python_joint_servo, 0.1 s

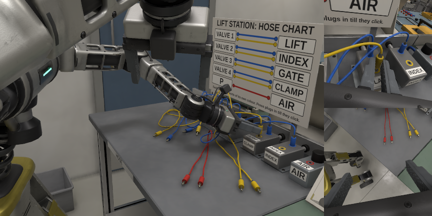R joints 134 68 -100 111 133 -85 -24, 357 -206 318, 10 51 -85, 96 -28 -5, 100. L joints 84 27 -109 84 4 -48 -77, 674 106 76, 93 -11 -34, -11 -99 1, 12. Torso joints 387. Base. Camera 287 -673 431, 12 94 -33, 99 -12 0
right.servo_j([2.343, 1.195, -1.753, 1.941, 2.329, -1.486, -0.412])
right.gripper.move(0.100)
left.servo_j([1.464, 0.479, -1.900, 1.459, 0.069, -0.829, -1.349])
left.gripper.move(0.012)
torso.move(0.387)
base.move(0.000, 0.000, 0.000)

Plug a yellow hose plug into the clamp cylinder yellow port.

right.servo_j([2.342, 1.193, -1.753, 1.939, 2.329, -1.486, -0.413])
left.servo_j([1.454, 0.471, -1.905, 1.441, 0.077, -0.818, -1.351])
left.gripper.move(0.000)
